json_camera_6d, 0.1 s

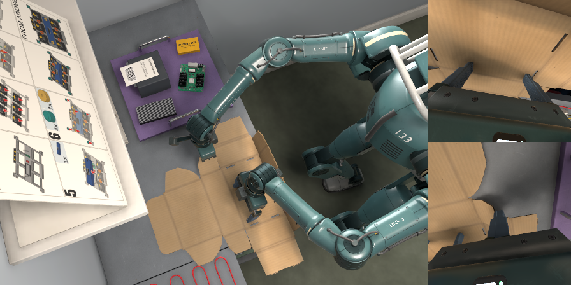R -31 31 1537, 4 35 93, -36 -87 35, 0. L 92 187 1501, -21 45 87, 34 87 -37, 109. Base. Camera 2301, -4 -37 -93
{"right": {"position": [-0.031, 0.031, 1.537], "rotation": [-0.931, 0.353, -0.090, -0.361, -0.866, 0.346], "gripper": 0.000}, "left": {"position": [0.092, 0.187, 1.501], "rotation": [0.919, -0.216, 0.329, 0.335, 0.868, -0.367], "gripper": 0.109}, "base": [0.000, 0.000, 0.000]}

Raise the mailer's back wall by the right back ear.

{"right": {"position": [-0.025, 0.048, 1.528], "rotation": [-0.929, 0.359, -0.092, -0.367, -0.859, 0.356], "gripper": 0.000}, "left": {"position": [0.095, 0.191, 1.517], "rotation": [0.930, -0.204, 0.305, 0.313, 0.875, -0.369], "gripper": 0.110}, "base": [0.000, 0.000, 0.000]}
